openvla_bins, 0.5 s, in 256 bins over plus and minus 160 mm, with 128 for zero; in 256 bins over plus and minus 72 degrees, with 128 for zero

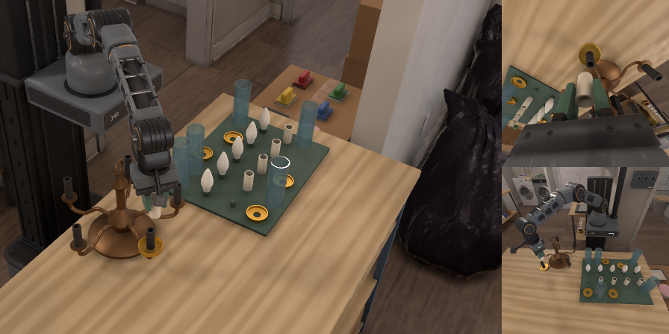R -219 77 1481, -9 76 64, -91 20 -36, 26. Base. Camera 1259, 9 -76 -64

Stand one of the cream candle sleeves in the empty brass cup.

120 145 132 127 130 129 57 128 128 128
